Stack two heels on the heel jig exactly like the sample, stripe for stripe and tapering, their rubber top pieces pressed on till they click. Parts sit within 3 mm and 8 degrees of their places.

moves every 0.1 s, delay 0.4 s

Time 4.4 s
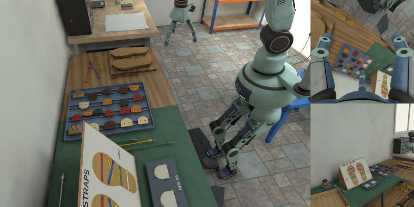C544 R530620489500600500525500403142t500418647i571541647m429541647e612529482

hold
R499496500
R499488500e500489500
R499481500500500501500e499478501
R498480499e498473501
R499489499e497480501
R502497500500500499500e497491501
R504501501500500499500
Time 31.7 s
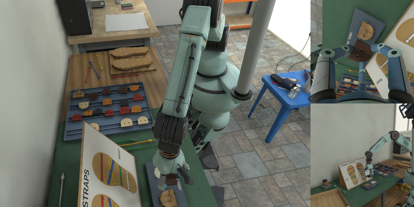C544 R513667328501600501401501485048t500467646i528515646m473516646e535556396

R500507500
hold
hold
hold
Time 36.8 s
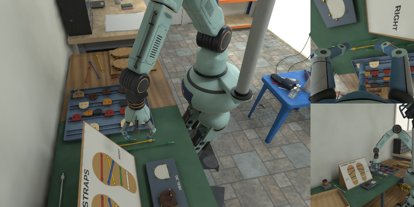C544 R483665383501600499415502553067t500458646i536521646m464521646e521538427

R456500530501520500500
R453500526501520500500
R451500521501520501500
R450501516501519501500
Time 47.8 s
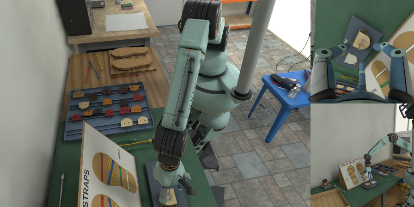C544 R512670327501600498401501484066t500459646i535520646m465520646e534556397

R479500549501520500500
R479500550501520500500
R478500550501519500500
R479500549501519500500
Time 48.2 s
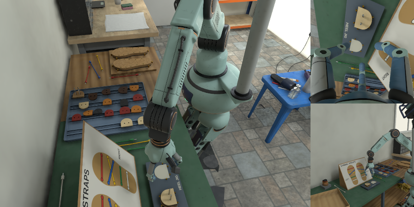C544 R502667349501600499401501513069t500458646i537521646m463521646e530546409

R478500550501520500500
R479500549501519500500
R479501549501519500500
R479500550501519500500
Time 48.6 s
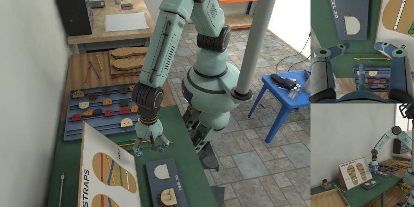C544 R494667368501600499407501538069t500458646i537521646m463521646e525539420

R479500549501519500500
R478500549501519500500
R479500548501519501500
R479500549501520501500
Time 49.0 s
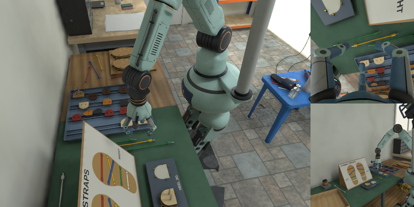C544 R485667389501600499423502563069t500458646i537521646m463521646e521535431

R478500550501520500500
R478502549501519500500
R479505548501518500500
R482513542501516501500
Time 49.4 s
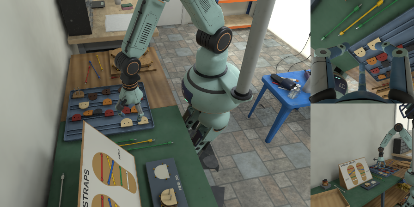C544 R474667414500600499448501585069t500458646i537521646m463521646e517533442

R485523533501513501500
R491529521501508500500
R495531511501504500500
R498525504
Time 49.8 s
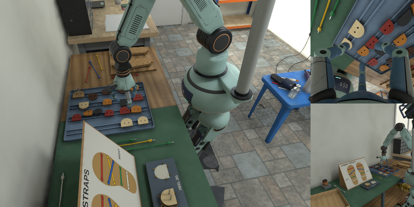C544 R466668432501600499470501595069t500458646i537521646m463521646e512534450

R500515501
R500507500
hold
hold
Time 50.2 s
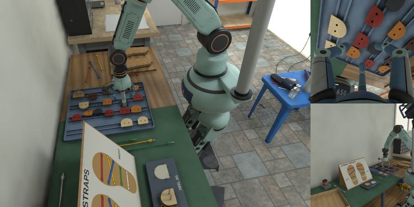C544 R463682440501600500480501598069t500458646i537521646m463521646e503542451

hold
hold
R500506500
R500512499
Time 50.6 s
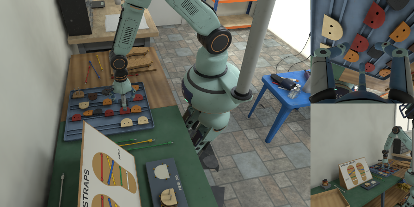C544 R463683440500600500480500598069t500458646i537521646m463521646e502543451

R500518499
R500521500
R500519500
R500513500
R500506500
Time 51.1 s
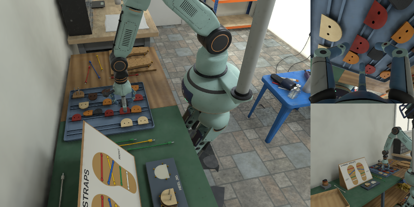C544 R463689440500600500480500598069t500458646i537521646m463521646e499546450

hold
hold
Rt500504500i496498500m504498500
hold
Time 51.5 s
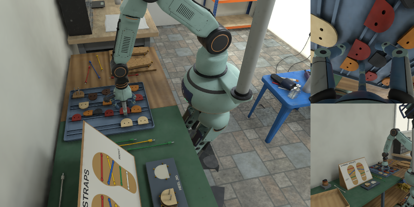C544 R463694440500600500480500598069t500458646i537521646m463521646e495551449

Rt500504500i496497500
Rt500504500i496497500m504498500
Rt500504500i496497500
Rt500504500i496498500m503498500
Rt500504500i496498500m503498500
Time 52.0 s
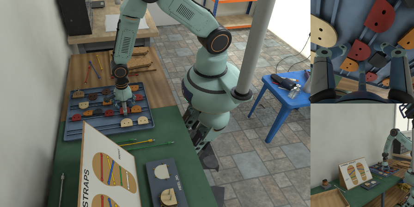C544 R463694440500600500480500598062t500461646i533520646m466520646e495551449

Rt500504500i496498500m503498500
Rt500504500i496498500m503498500
Rt500499500i501500500m503498500
Rt500501500i499499499m501500500
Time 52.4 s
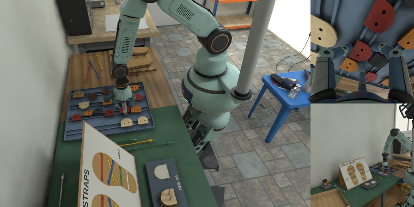C544 R463694440500600500480500598050t500467646i528517647m471517646e495551449

Rt500508497i489493496m509495497
Rt500517495i480488492m517490493
Rt500520492i475485488m523486489
hold
Rt500519493
Ri477485489
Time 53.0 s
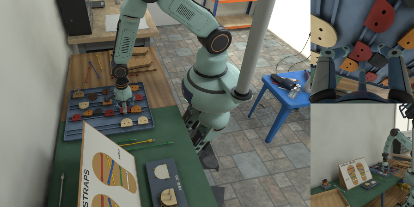C544 R463694440500600500480500598047t500468646i526516646m473516646e495551449

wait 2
R500495500
R500488500
R500479500
R501471500
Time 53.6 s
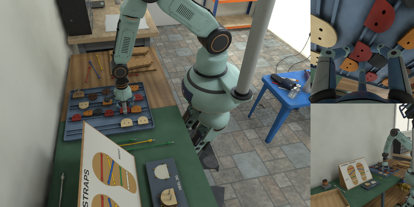C544 R463694440500600500480500598046t500469646i526516646m473515646e495551449

R502461497500499500500
R504455492500497500500
R508460481500493499500
R513469469500488499500
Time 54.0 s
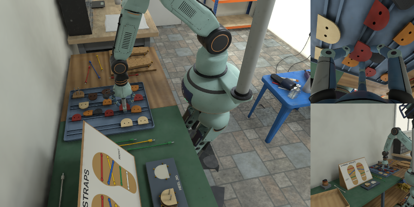C544 R463683440500600500480500598046t500469646i526516646m473515646e501544450

R517483459500484499500
R520494452500481500500
R522499449500480500500
R523500448499479500500
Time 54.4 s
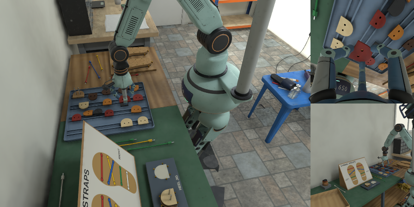C544 R467667430500600500467500594046t500469646i526516646m473515646e513534449

R522500449499479499500
R522500448499480499500
R522500448499480500500
R523501449499479500500
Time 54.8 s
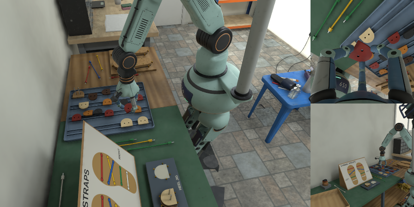C544 R476667410500600500443500582046t500469646i526516646m473515646e518533440

R523501449499479499500
R522500449499480499500i478484489m523487490
R522500448499480500500
R522500448499480500500
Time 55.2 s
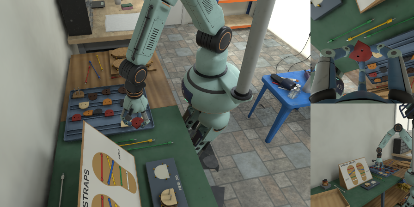C544 R485667388500600500421500561046t500469646i526516646m473515646e522536429

R523500448499479500500
R522500450499480500500
R522500448499480500500
R522500448499479500500
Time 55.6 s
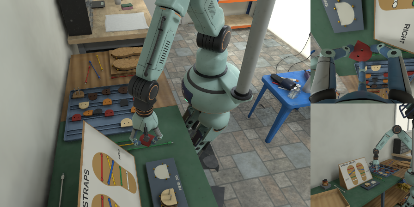C544 R495667365500600500406500534045t500469646i526515646m474516646e527541417

R522501450499480499500
R521503452499481499500
R517508460499484500500
R513512470499488500500
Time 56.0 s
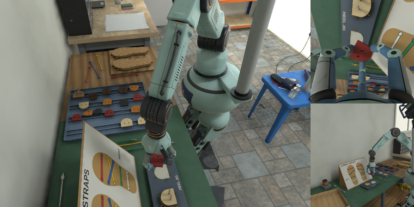C544 R505667343500600500400500504045t500469646i527515646m474516646e531548405

R507514484499494500500
R501512495
R500508500
hold
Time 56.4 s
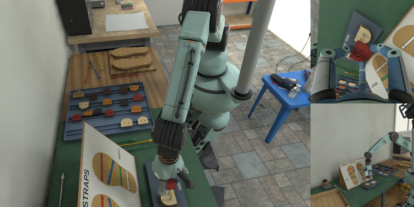C544 R513670326501600500402501480045t500469646i527515646m474516646e535558395

R500500500
hold
hold
hold
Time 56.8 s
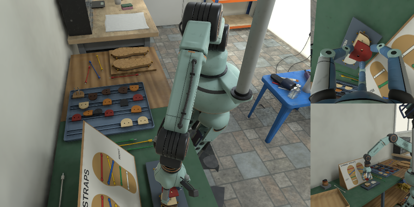C544 R513673324501600499402501478045t500469646i527515646m474516646e535561393

R500503500i477486489m521486490
R499506500500502501500
R499509500
R500510500
R500509500
R500507500
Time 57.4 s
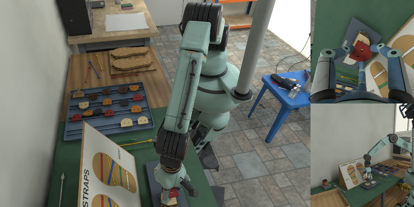C544 R513674324500600499402500479045t500469646i526515646m473515646e535561393

R500507500
R500509500
R500510500
R500510500
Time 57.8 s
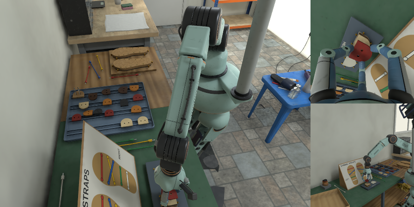C544 R513678324500600499402500480045t500469646i526515646m473515646e534563392

R500511500
R500513500
R500511500
R500507500t500515495i483489493m517490493
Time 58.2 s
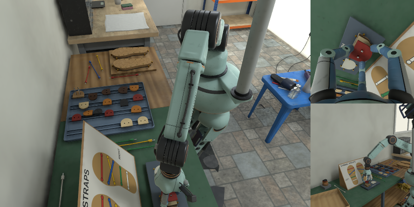C544 R513682324500600499402500480045t500469646i526515646m473515646e534566391

R500503500t500505498i494496498m506496498
Rt500499500i501500500m499500500
Rt500497500i502501500m497501500
Rt500496500i504502500m496502500
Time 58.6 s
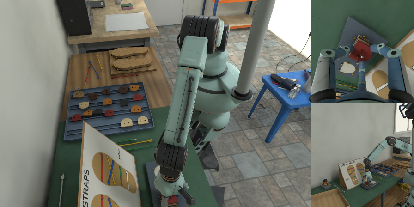C544 R513687324500600499402500480046t500469646i526515646m473515646e533569390

Rt500494500i506504500m495503500
Rt500496500i505503500
hold
hold
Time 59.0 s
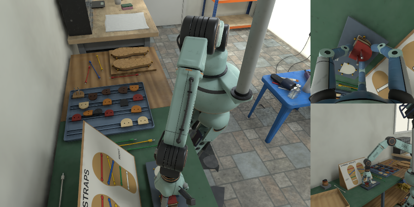C544 R513687325500600499402500480052t500465646i529517646m470516646e533569389

Rm499501500
Rm500501500
Rm500501500
Rm500500501
R500499500
R500494500
R500487500
